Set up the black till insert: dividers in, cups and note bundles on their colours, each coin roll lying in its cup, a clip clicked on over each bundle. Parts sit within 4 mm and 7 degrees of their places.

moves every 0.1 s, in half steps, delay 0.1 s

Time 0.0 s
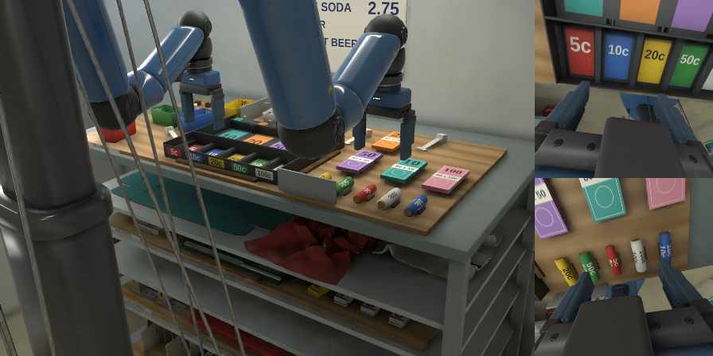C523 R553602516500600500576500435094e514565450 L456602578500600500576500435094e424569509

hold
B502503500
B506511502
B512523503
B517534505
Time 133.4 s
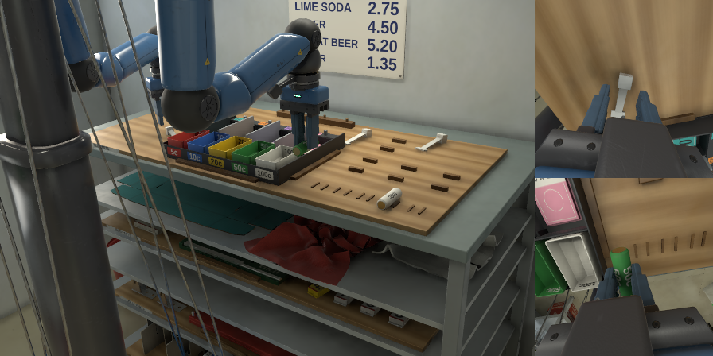C523 R512606543501600499580499440023e466562479 L424617635500600500590500545040e390562563

R424500563
R423500565
R423500565
R426502561
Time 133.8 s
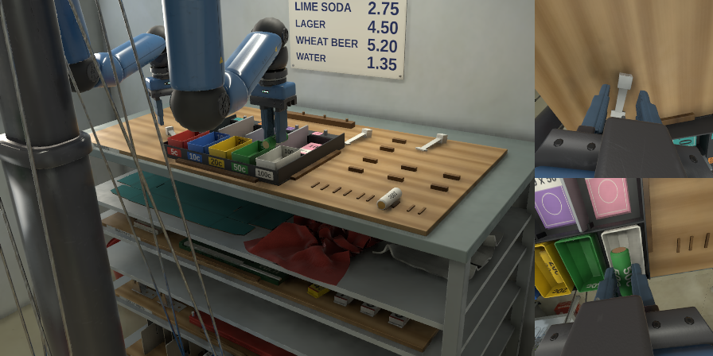C523 R497606555501600499580499440023e469563481 L424617635500600500590500545040e390562563

R444510548
R463518532
R482514514
R495504504
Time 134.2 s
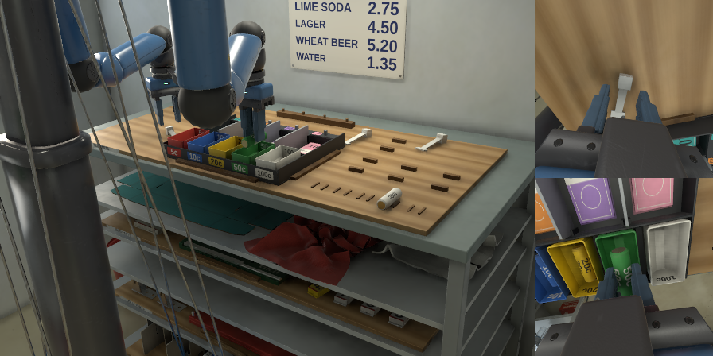C523 R486609564500600500580500440023e472563487 L424617635500600500590500545040e390562563

hold
hold
R500516500
R498534499
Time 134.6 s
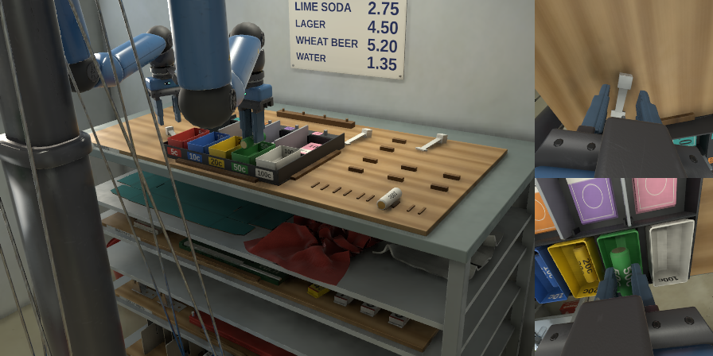C523 R486609564500600500580500440023e472563486 L424617635500600500590500545040e390562563

R498538499
R500536500
R500528500
R500520497
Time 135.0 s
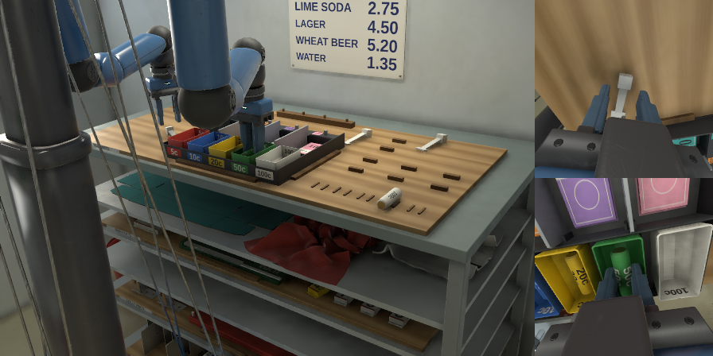C523 R486618564500600500580500440023e472563486 L424617635500600500590500545040e390562563

R498510499
R500502500500500500510
R500498500500500500503
hold
hold
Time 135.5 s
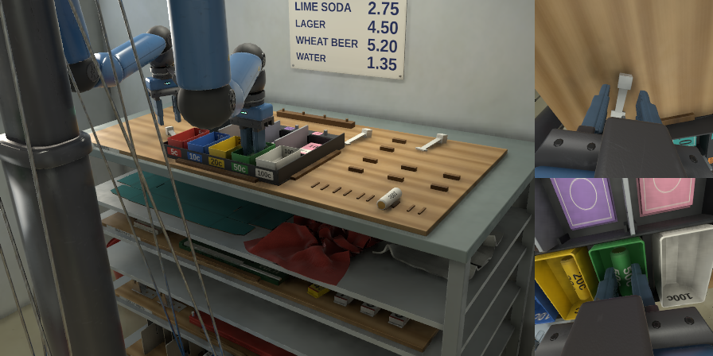C523 R486620564500600500580500440023e471563485 L424617635500600500590500545040e390562563

hold
hold
hold
hold
R500480500
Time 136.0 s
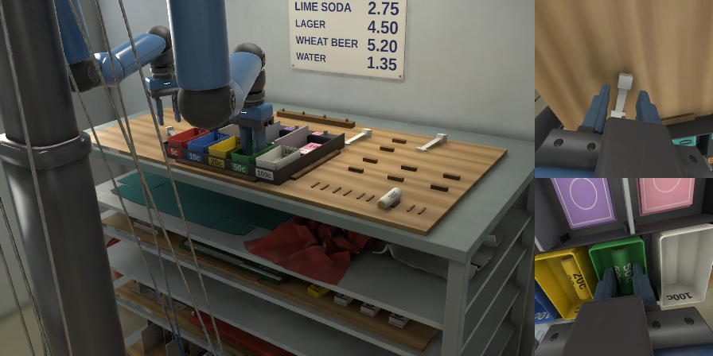C523 R486620564500600500580500440026e471563485 L424617635500600500590500545040e390562563

R501456498
R506436495
R518428486
R544452466
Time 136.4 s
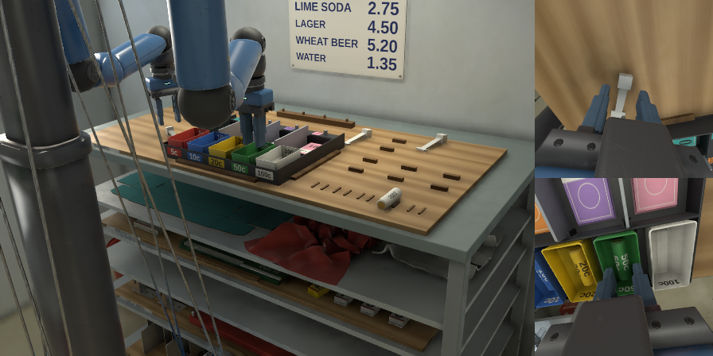C523 R488607562500600500580500440026e471563485 L424617635500600500590500545040e390562563

R567484445500500500511
R580500435
R582502435
R582504435
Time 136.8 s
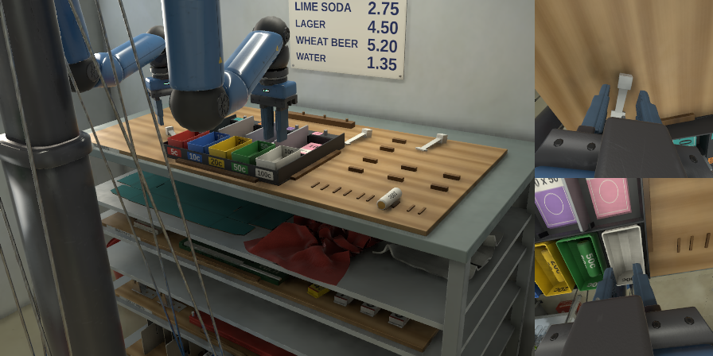C523 R502605551499600501580501440033e469563481 L424617635500600500590500545040e390562563

R581504436
R583504437
R581504436
R582504435
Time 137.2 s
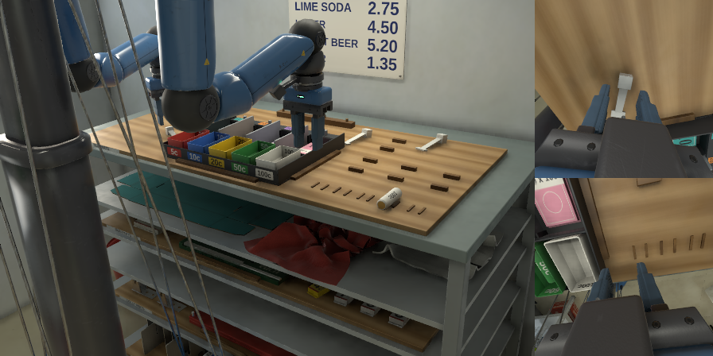C523 R522606536499600501580501440037e465562481 L424617635500600500590500545040e390562563

R584504436
R584504436
R582504435
R582504435
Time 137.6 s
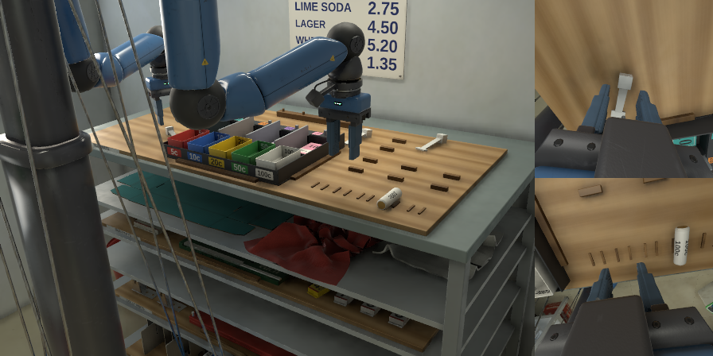C523 R540607521499600501580501440037e470563487 L424617635500600500590500545040e390562563

R581506436
R571520443
R557536455
R534548475
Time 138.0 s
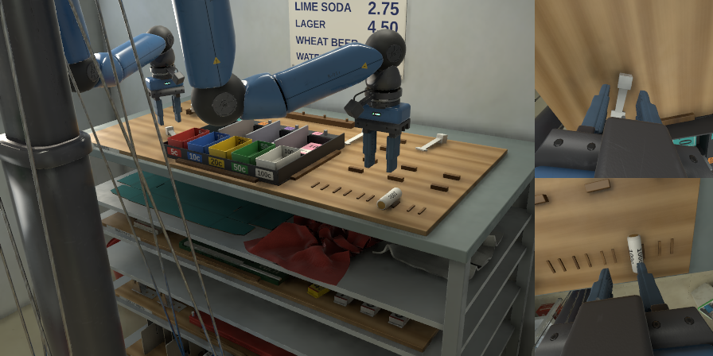C523 R554610510500600501580501440037e477563489 L424617635500600500590500545040e390562563

R512548491
R501530498
hold
hold
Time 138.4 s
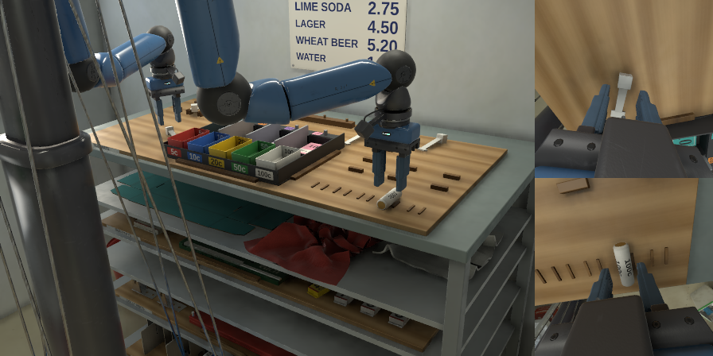C523 R557618508500600500580500440037e479563489 L424617635500600500590500544040e390562563

R500500500
R501502498
R500514497
R500524497
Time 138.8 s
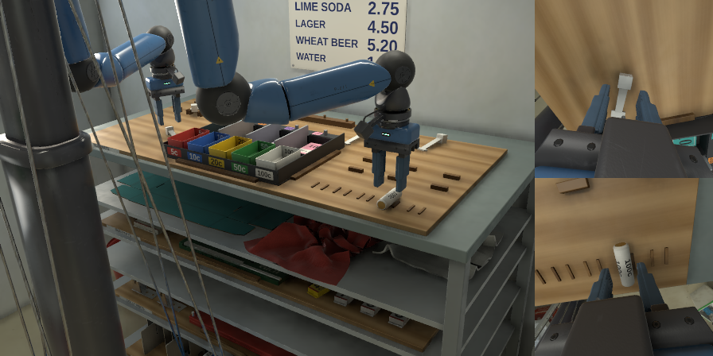C523 R557618508500600500580500440037e479563489 L424617635500600500590500545040e390562563

R500528497
R501524498
R500514500
hold
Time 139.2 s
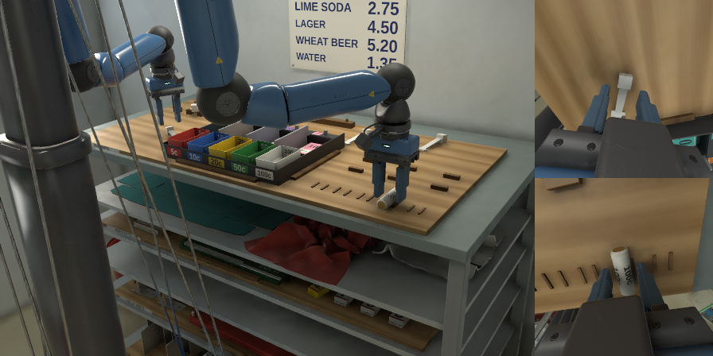C523 R557624508500600500580500440037e479563489 L424617635500600500590500545040e390562563

hold
hold
hold
R498500499500500500480
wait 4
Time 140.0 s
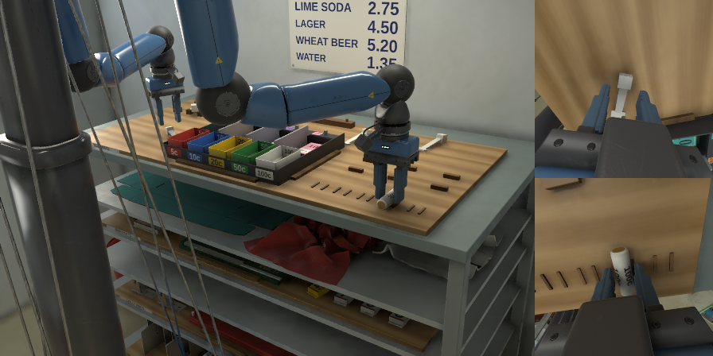C523 R556624508500600500580500440023e479563489 L424617635500600500590500545040e390562563

hold
R500494500500500500494
R500468500
R498438503
R485418513
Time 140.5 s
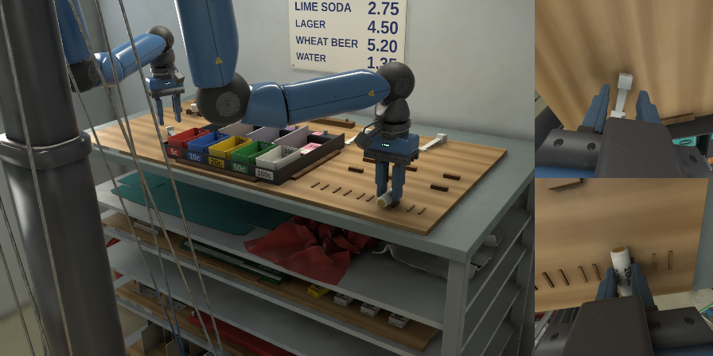C523 R556621508500600500580500440022e478563489 L424617635500600500590500545040e390562563

R465418529
R441446548
R423478562
R414496567
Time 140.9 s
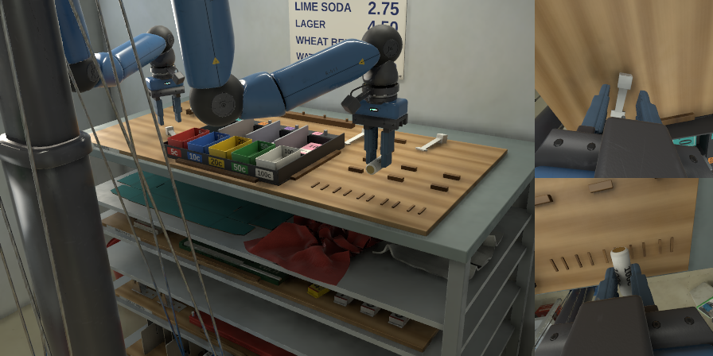C523 R549606514501600500580499440022e475563489 L424617635500600500590500545040e390562563

R414500570
R414500570
R415500569
R415502569
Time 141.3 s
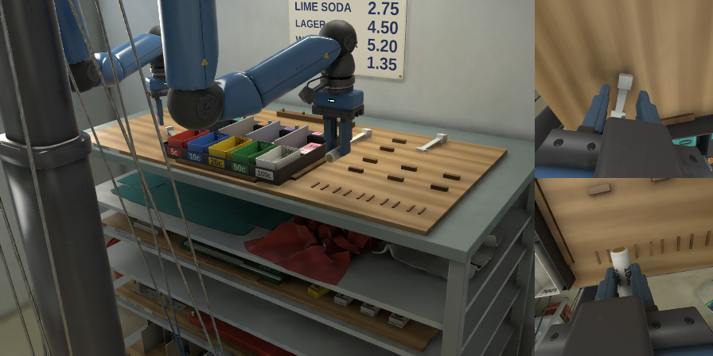C523 R528605531501600499580499440022e466563482 L424617635500600500590500545040e390562563

R414502570
R413500572
R417502570
R435510556
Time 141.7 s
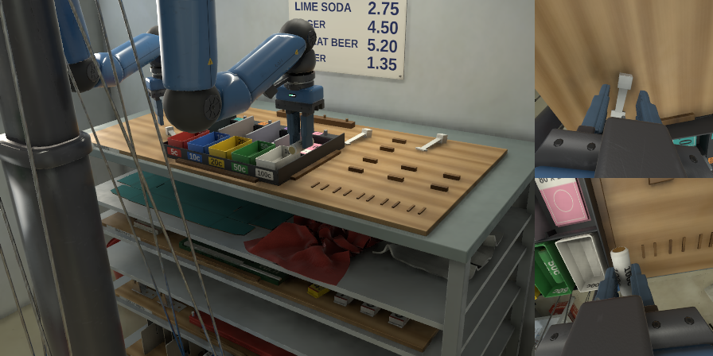C523 R509606546501600500580499440022e468563480 L424617635500600500590500545040e390562563

R457518537
R477514517
hold
R499500502
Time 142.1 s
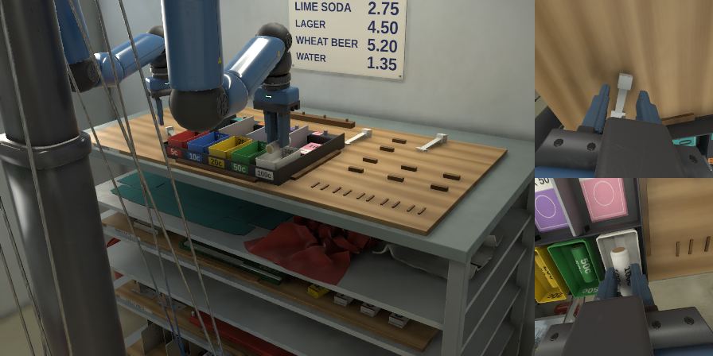C523 R501608553500600500580500440022e469563481 L424617635500600500590500545040e390562563

R500500500
R500502500 L500502500
R500518500 L496514505498498499500
R498534499 L493528510497496498500
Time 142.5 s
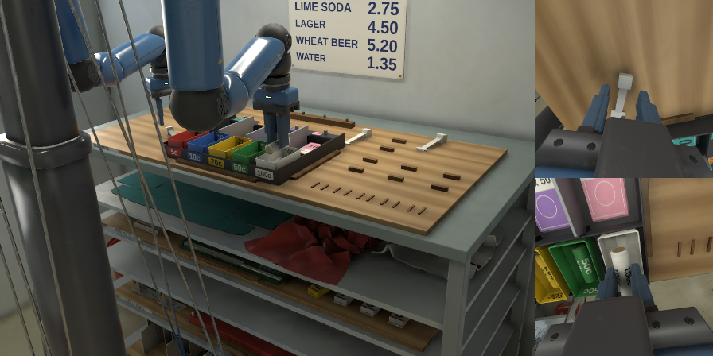C523 R501609553500600500580500440022e469563481 L424617635500600500590500545040e390562563

R498538499 L494532511
R500536500 L497530508
R501530498 L498518503
R500520497
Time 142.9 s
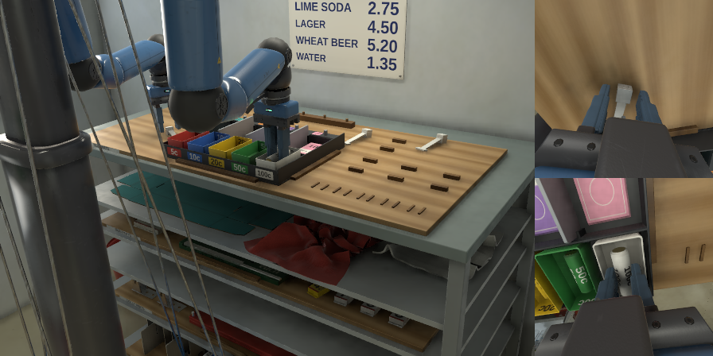C523 R501618553500600500580500440022e468563480 L423624637501600498589500546040e391562565

R498508499
R500502500500500500510
R500500500500500500503
hold
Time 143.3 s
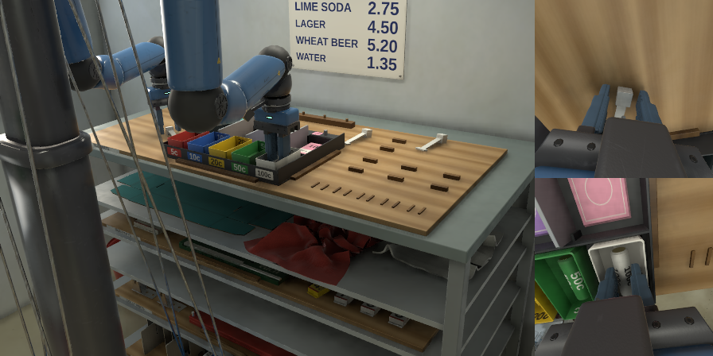C523 R501620553500600500580500440022e468563480 L423624637501600498589500546040e391562564

hold
R500498500
hold
hold
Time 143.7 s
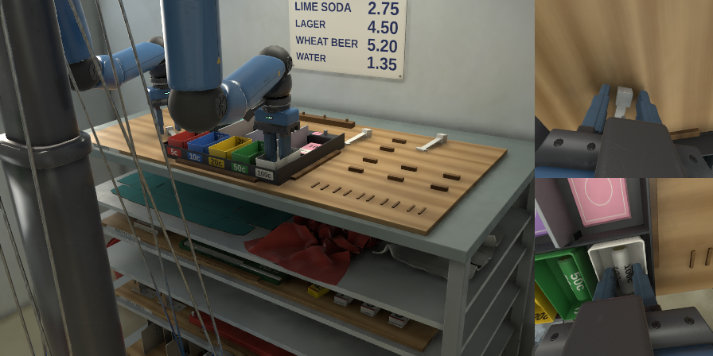C523 R501620553500600500580500440025e468563480 L423625637501600498589500546040e391562564

hold
L500498500500500500460
hold
L500500500
hold
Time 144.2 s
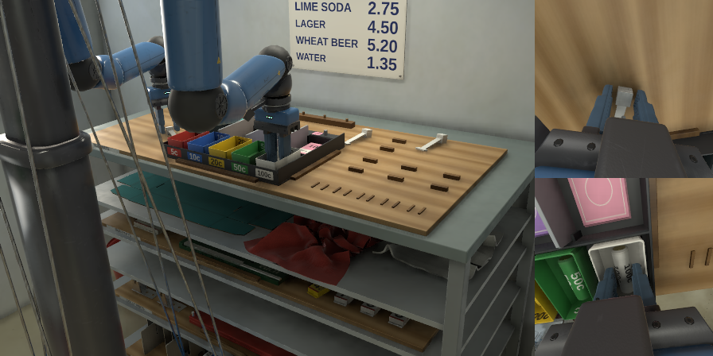C523 R501620553500600500580500440025e468563480 L423624637501600498589500546026e391562564

hold
hold
R500488500 L500482500
R500468500 L500454500
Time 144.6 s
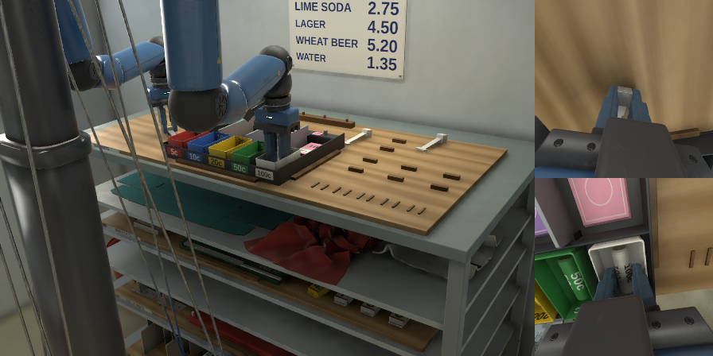C523 R501620553500600500580500440025e468563480 L423624637501600498589500546019e391562564

R503444502 L507430500
R510426510 L523414500500502500500
R528430526501504498500 L534426501503512500500
R553452553502508497500 L538460503506526499500
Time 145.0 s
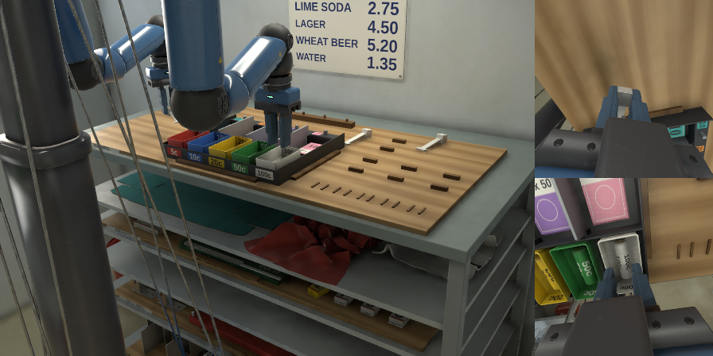C523 R504605556501600501579500439025e470563484 L427607637501600500590499543019e392562566

R571472569502512497515 L542486504506534499500
R576480575502512497500 L552494504506536499500
R574480574504510495500 L559496505508538499500
R575478573504510495500 L562496502508538499500
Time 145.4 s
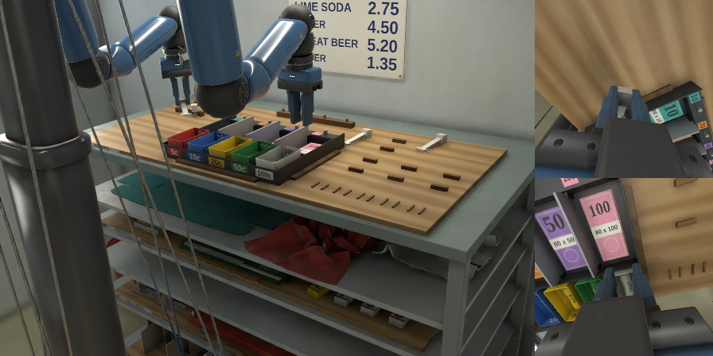C523 R520600572503600503574500433031e480561502 L438604638502600505599497516019e395561568

R574478571504512495500 L563496500508536499500
R574480571504512495500 L563494503508536499500
R575480573504510495500 L562496502508538499500
R574478574505510496500 L563496503507538498500
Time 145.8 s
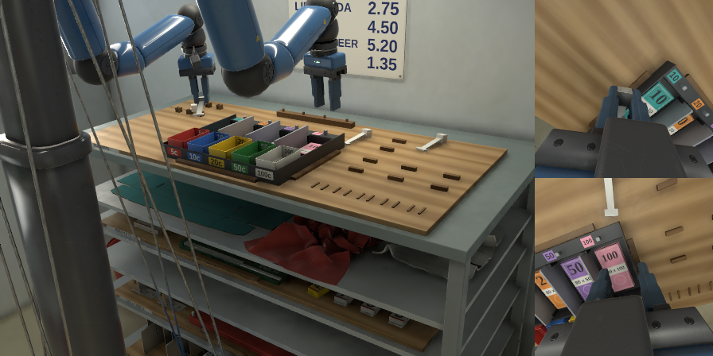C523 R537595588507600505568499427040e492555519 L452604638504599510599497488019e400560571

R574478574506510495500 L563496503507536498500
R575480573505510494500 L563496503508536499500
R566482565504510495500 L562496502508538499500
R551484552504508498500 L560496500508538499500
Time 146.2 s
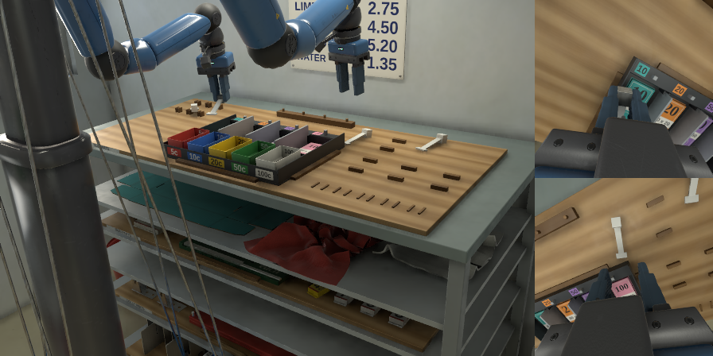C523 R553591603510599507562499422040e503544533 L466603639508599514592498460019e406558574

R538488536504506498500 L552500502508534499500
R525492524502504497500 L542506502507528498500
R512494511 L531520499504520498500
R502498504 L521536499503510500500
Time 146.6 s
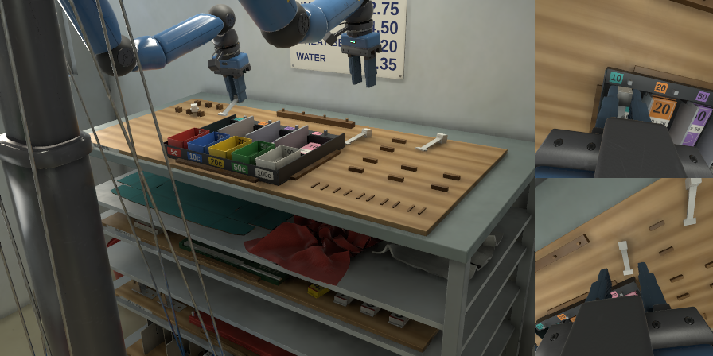C523 R559589609511599508559500420040e507539539 L476605639512598516581500441019e410557575

L513536500
L506518499
hold
hold
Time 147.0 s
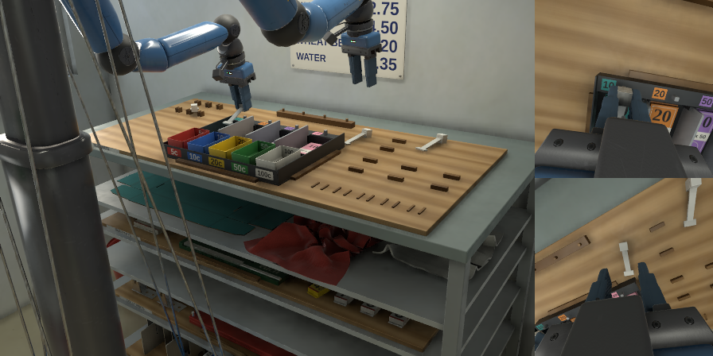C523 R559589609512599508560500420040e507538539 L478610639513598517580500440019e411556575

hold
hold
hold
R500498500
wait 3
L500502500
L500506500
L500508500
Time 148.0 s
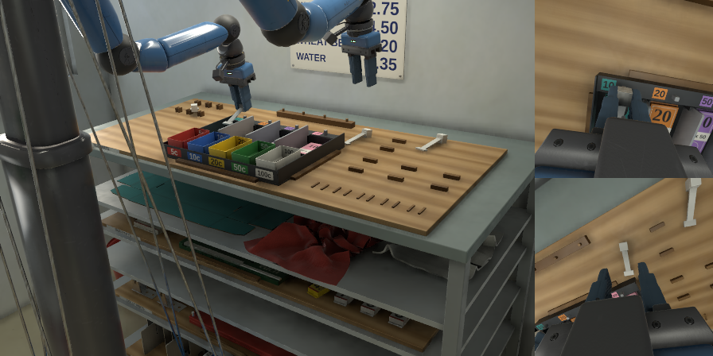C523 R559589609512599508560500420040e507538539 L477610639513598517580500440019e411556575

L500510500
L500510500
L501510498
L501510498
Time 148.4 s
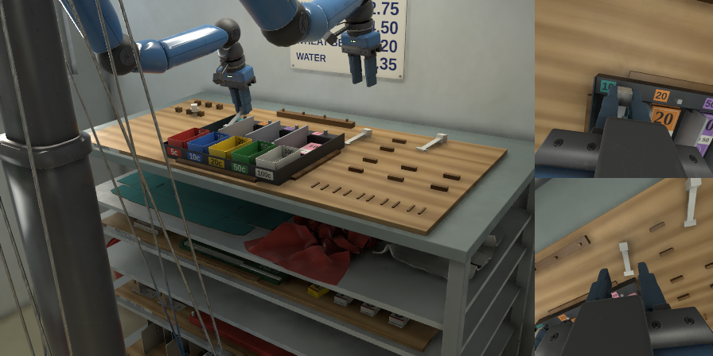C523 R559589609512599508560500420040e507538539 L478613639513598517580500440019e411556575

L498510499
L498510499
L500510500
L500510500
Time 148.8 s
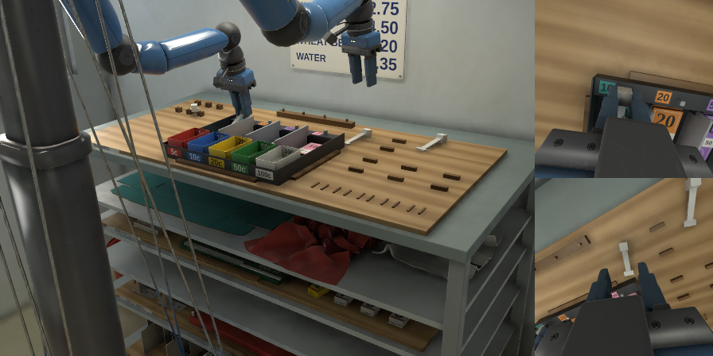C523 R559589609512599508560500420040e507538539 L478615639513598517580500440019e411556575

L500510500
L500510500
L500510500
L500512500
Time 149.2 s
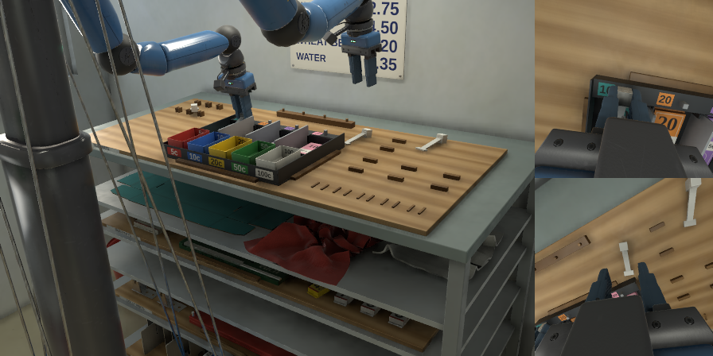C523 R559589609512599508560500420040e507538539 L478617639513598517580500440019e411556576

R500500500 L500516500
L500520500
L500524500
L500530500
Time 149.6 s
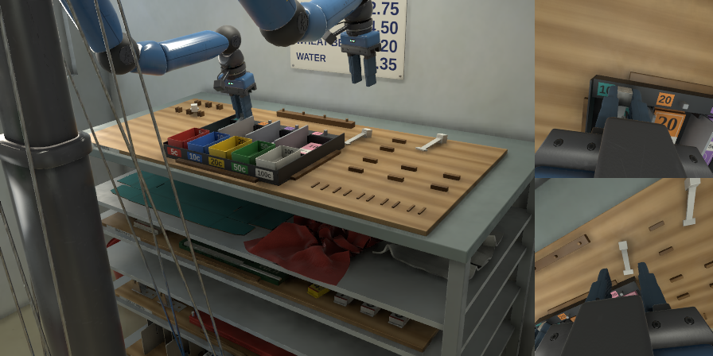C523 R558589609512599508560500420040e507538539 L478617639513598517580500440019e411556576

L498534499
L502504504
L500504503
hold
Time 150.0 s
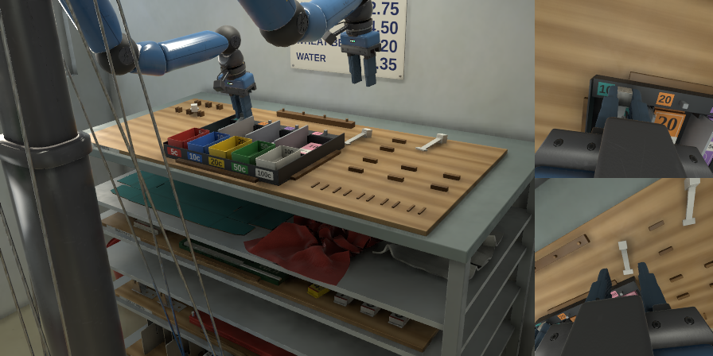C523 R558589609512599508560500420040e507539539 L478617639513598517580500440019e411556576

hold
hold
hold
L500504500
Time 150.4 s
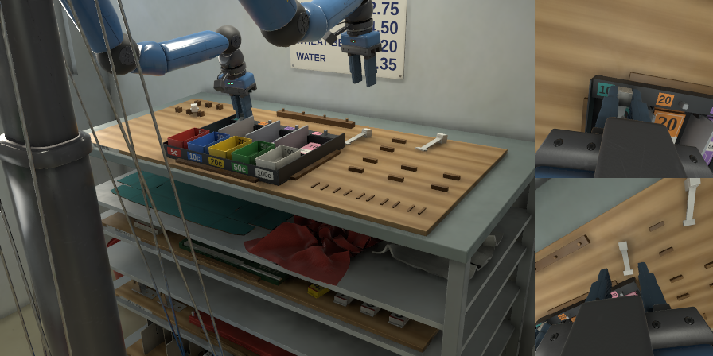C523 R558589609512599508560500420040e507539539 L478617639513598517580500440019e411556576

L500500500
L500498500
hold
hold
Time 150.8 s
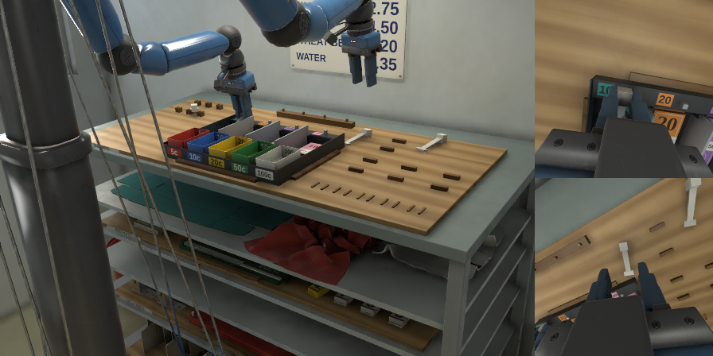C523 R559589609512599508560500420040e507539539 L478617639512598517580500440019e411556575

hold
L500500500
L500506500
L500510500
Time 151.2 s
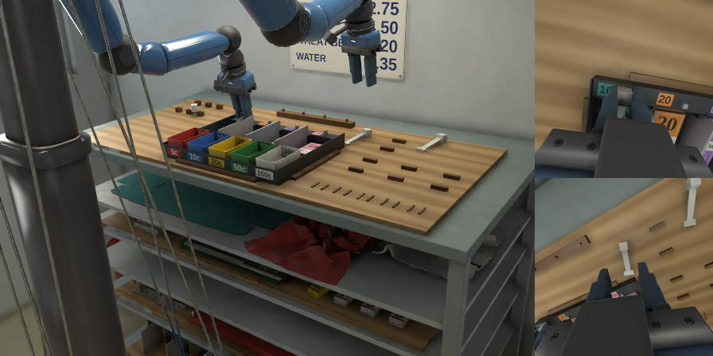C523 R559589609512599508560500420040e507538539 L478617639513598517580500440019e411556575

L500514500
L498518499
L498524499
L498528499
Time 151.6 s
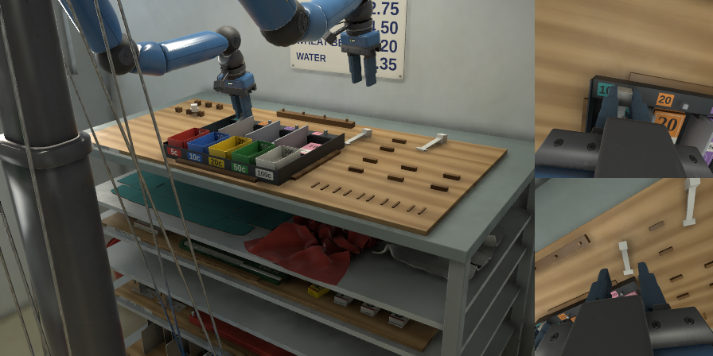C523 R558589609512599508560500420040e507538539 L478617639513597518580500440019e411556575

L498532499
L498538499
L497542500
L498544499
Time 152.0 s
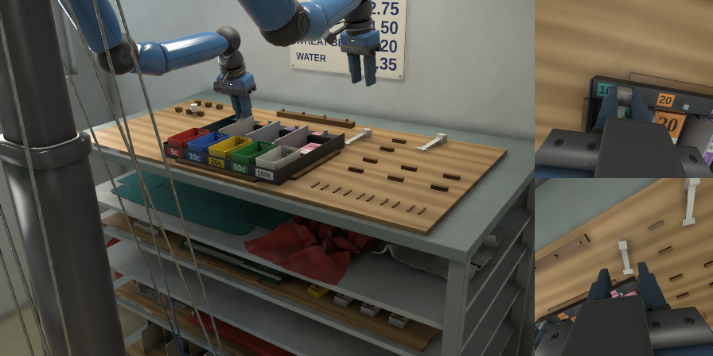C523 R558589608512599508560500420040e507538539 L478617639513597518580500440019e411556576

L498550499
L504506505499500502500
L504504505
hold
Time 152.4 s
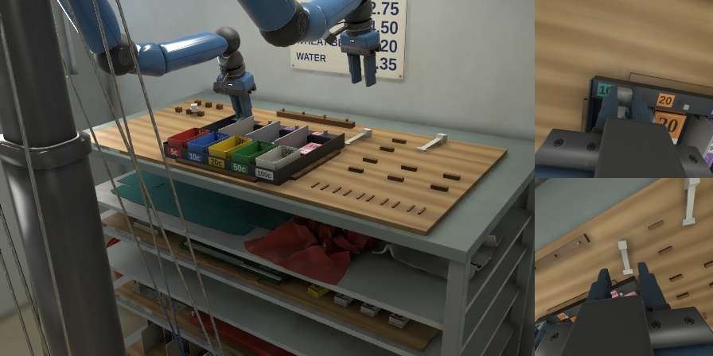C523 R559589609512599508560500420040e507539539 L478618639513597518580500440019e411557575

hold
hold
hold
L505498506
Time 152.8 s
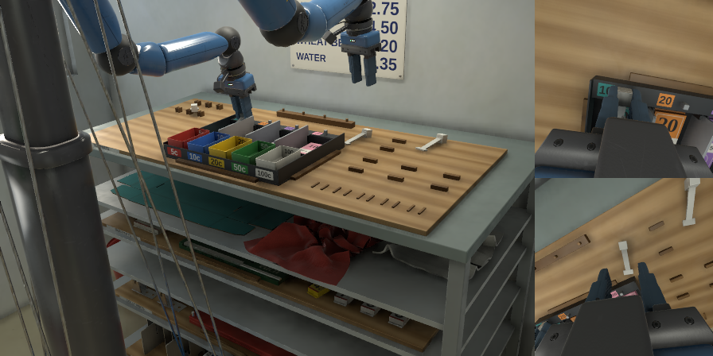C523 R558589609512599508560500420040e507539539 L478618639513597518580500440019e411556575

L504494505
L504492505
hold
hold
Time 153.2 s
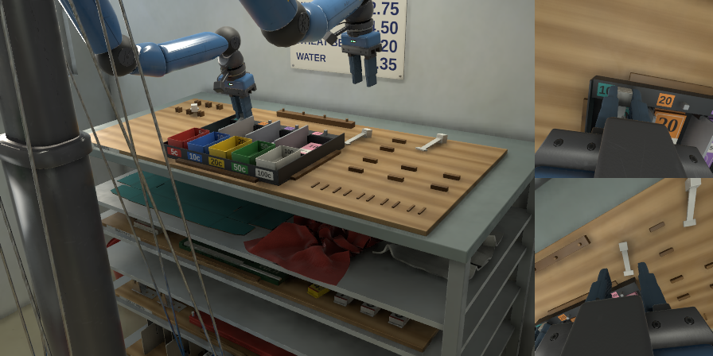C523 R559589609512599508560500420040e507539539 L478618639513597518580500440019e410557575

L500500500
hold
R500502500
hold
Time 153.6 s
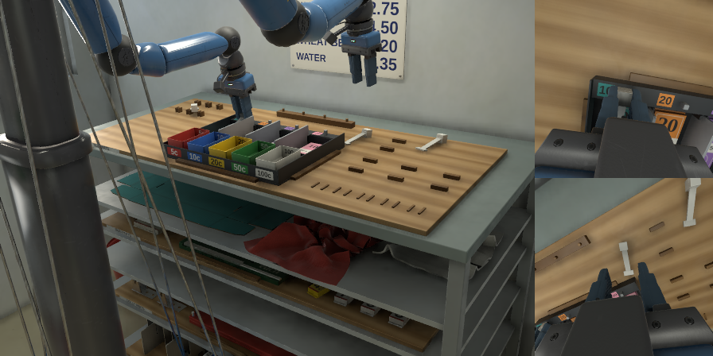C523 R559589609512599508560500420040e507539539 L478618639513597518580500440019e410557575

L500500500500500500511
hold
hold
hold
